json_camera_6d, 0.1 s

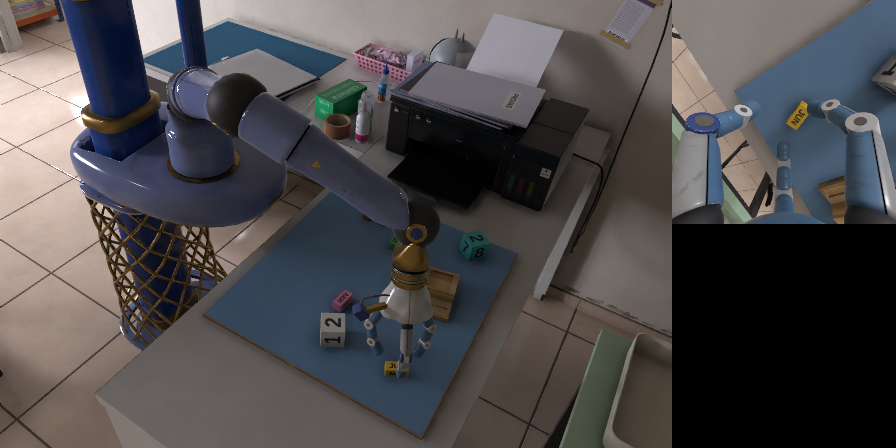R 110 228 949, -5 91 41, 2 -41 91, 61, tips 0 -38 147, 33 19 146, -33 19 147. Base. Camera 872, 4 -75 -66
{"arm": {"position": [0.110, 0.228, 0.949], "rotation": [-0.998, -0.055, -0.008, 0.016, -0.413, 0.911], "gripper": 0.061, "thumb": [0.000, -0.038, 0.147], "index": [0.033, 0.019, 0.146], "middle": [-0.033, 0.019, 0.147]}, "base": [0.000, 0.000, 0.000]}

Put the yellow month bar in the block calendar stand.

{"arm": {"position": [0.110, 0.234, 0.952], "rotation": [-0.999, -0.051, -0.004, 0.025, -0.549, 0.836], "gripper": 0.060, "thumb": [0.000, -0.038, 0.147], "index": [0.033, 0.019, 0.146], "middle": [-0.033, 0.019, 0.147]}, "base": [0.000, 0.000, 0.000]}
